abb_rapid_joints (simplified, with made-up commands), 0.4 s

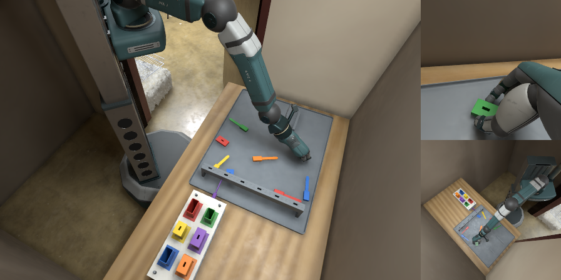R joints 52 81 68 -17 43, 522 -546 21, 50 2 -86, 8 -100 2, 14, tips 15 26 124, 15 66 125, 7 44 71. Torso joints 780. Base. Camera 6 -902 828, 20 55 -81, 94 -35 0
MoveAbsJ [52.5,81.2,68.3,-16.6,43.3], v10, fine, tool0;
g_MoveTo 13.9;
Set_thumb [15.4,26.0,124.2];
Set_index [15.2,66.0,125.1];
Set_middle [6.7,43.7,71.1];
Set_torso [780.0];
Set_base [0.0,0.0,0.0];

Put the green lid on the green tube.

MoveAbsJ [50.7,82.0,57.5,2.7,-0.6], v200, fine, tool0;
g_MoveTo 9.8;
Set_thumb [15.2,28.4,123.6];
Set_index [15.7,63.3,124.9];
Set_middle [6.6,43.6,70.8];
